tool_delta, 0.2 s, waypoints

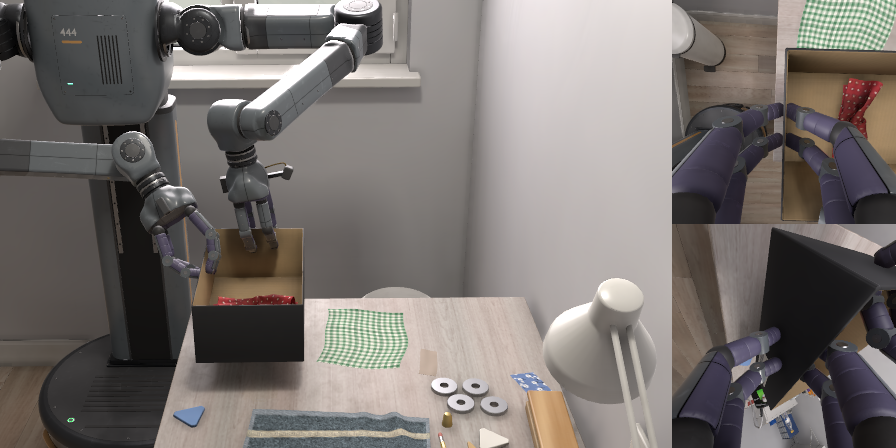R -257 793 1460, 54 73 -42, 84 -45 29, 1, tips 22 -12 176, 22 8 175, -22 8 175, -22 -13 175. L -154 789 1568, 18 98 0, 3 -1 -100, 0, tips 22 8 176, 22 -8 176, -22 -8 175, -22 8 175. Camera 1687, 0 43 90, 100 1 0

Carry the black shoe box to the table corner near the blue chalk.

R511481509500499502499t500511495i500486493m500486493r500510496 L487502519499500503500t500484492i500525487m500521490r500479489
